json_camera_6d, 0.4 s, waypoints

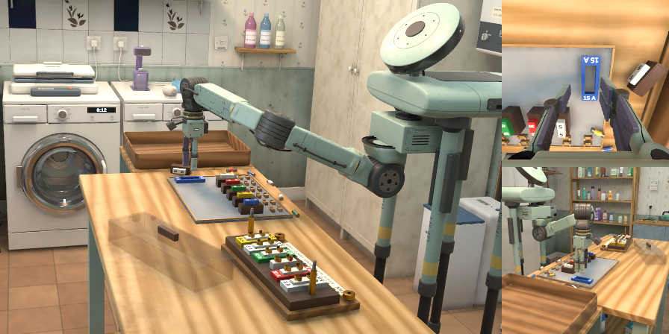R -191 -14 2229, -5 96 28, -32 -28 91, 47. Base. Camera 708, 6 -96 -28
{"arm": {"position": [-0.191, -0.014, 2.229], "rotation": [-0.946, 0.041, -0.321, -0.320, -0.280, 0.905], "gripper": 0.047}, "base": [0.000, 0.000, 0.000]}

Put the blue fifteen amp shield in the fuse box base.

{"arm": {"position": [-0.197, 0.003, 2.244], "rotation": [-0.947, 0.033, -0.321, -0.317, -0.284, 0.905], "gripper": 0.047}, "base": [0.000, 0.000, 0.000]}
